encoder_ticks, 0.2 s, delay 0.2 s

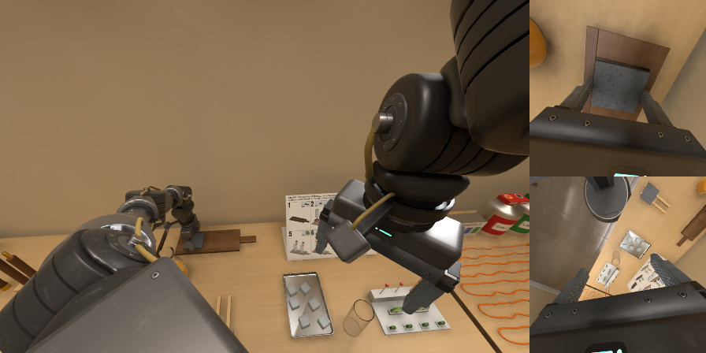R joints 128 -6 -78 110 -81 37 -147, 313 54 587, 0 0 -100, 0 100 0, 110. L joints 29 58 -53 33 -57 0 10, 335 707 34, 0 0 -100, 70 72 0, 84. Torso joints 926. Base. Head 41 37. Camera 116 59 856, 60 53 -60, 66 -75 0
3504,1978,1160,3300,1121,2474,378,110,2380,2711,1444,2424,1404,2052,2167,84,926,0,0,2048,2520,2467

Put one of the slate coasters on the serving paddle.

3504,1978,1160,3300,1121,2474,378,110,2389,2700,1435,2397,1407,2059,2156,97,926,0,0,2048,2520,2467
